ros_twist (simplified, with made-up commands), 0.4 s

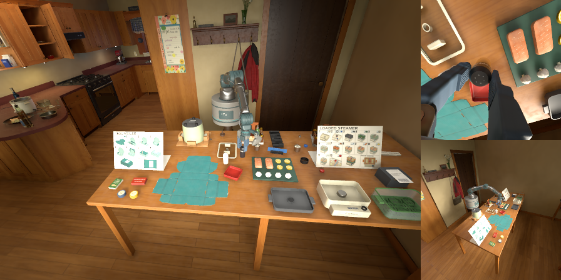R 723 205 932, 0 0 -100, 60 80 0, 40. Base. Camera 1815 211 1730, -82 -19 -55, -19 98 -7

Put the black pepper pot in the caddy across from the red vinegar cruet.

twist: {linear: {x: 0.001, y: -0.006, z: 0.001}, angular: {x: 0.00, y: 0.00, z: 0.00}}
gripper: {position: 0.030}
cmd_vel: {linear: {x: 0.003, y: -0.120}, angular: {z: -0.001}}
